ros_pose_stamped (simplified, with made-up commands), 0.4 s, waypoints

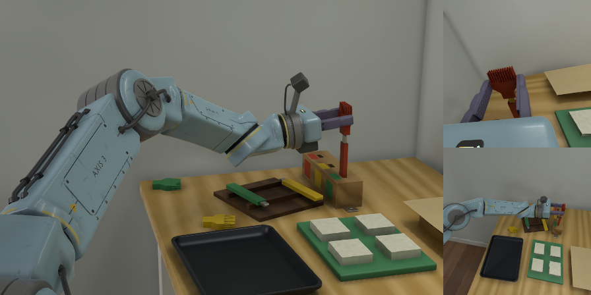R 849 -156 168, 56 -82 11, -82 -57 0, 42. Camera -421 -431 528, 88 36 -31, 37 -93 -1
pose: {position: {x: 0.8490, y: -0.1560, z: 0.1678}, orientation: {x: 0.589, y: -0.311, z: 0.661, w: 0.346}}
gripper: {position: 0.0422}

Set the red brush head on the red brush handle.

pose: {position: {x: 0.8491, y: -0.1563, z: 0.1606}, orientation: {x: 0.588, y: -0.311, z: 0.661, w: 0.347}}
gripper: {position: 0.0327}
